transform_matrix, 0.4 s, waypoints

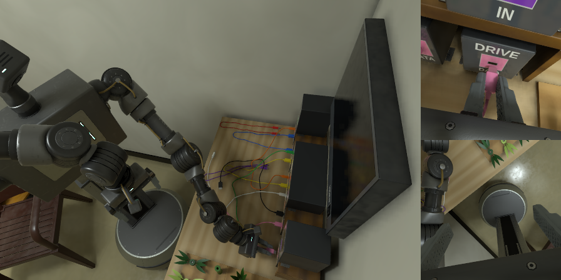R 455 40 467, 0 0 -100, 1 -100 0, 110. L 766 245 55, 70 32 -64, 42 -91 0, 16. Base. Camera 835 32 1084, -47 37 -80, 74 66 -13
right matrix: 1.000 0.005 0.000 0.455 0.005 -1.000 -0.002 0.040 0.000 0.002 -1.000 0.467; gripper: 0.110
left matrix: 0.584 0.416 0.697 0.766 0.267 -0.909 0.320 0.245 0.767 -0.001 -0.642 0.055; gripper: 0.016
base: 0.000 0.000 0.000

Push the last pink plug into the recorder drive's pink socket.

right matrix: 1.000 0.000 -0.001 0.455 0.000 -1.000 0.000 0.040 -0.001 0.000 -1.000 0.468
left matrix: 0.585 0.422 0.692 0.769 0.270 -0.906 0.325 0.248 0.765 -0.003 -0.645 0.055; gripper: 0.000
